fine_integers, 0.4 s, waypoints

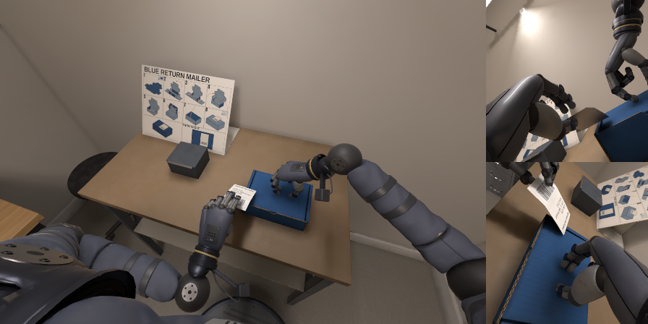R 483 -5 84, -1 0 -100, 18 98 -1, 26, tips 15 26 124, 23 67 125, 6 67 125, -10 40 66, -21 39 60. L 378 128 128, 89 -1 -45, -45 0 -89, 13, tips 15 -33 124, 24 -61 126, 6 -60 125, -10 -40 66, -21 -39 60. Base. Head 17 49. Camera 125 23 613, 63 20 -75, 30 -96 0
48345,-483,8413,-2881,-31212,80,2590,1469,2631,12417,2345,6714,12508,600,6728,12516,-971,4013,6612,-2130,3896,5984,37769,12757,12813,-15387,15536,-9541,1290,1542,-3284,12410,2400,-6098,12580,636,-6050,12493,-963,-4002,6597,-2131,-3874,5992,0,0,0,3009,8517

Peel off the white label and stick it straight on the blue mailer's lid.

45879,-403,7962,-2905,-31228,16,2650,1457,2604,12422,2354,6759,12525,582,6777,12584,-972,4012,6618,-2108,3899,5993,37770,12680,12829,-15478,15602,-9467,1317,1517,-3277,12491,2363,-6144,12530,611,-5976,12500,-969,-4003,6579,-2073,-3972,5917,-6,2,4,3002,8513
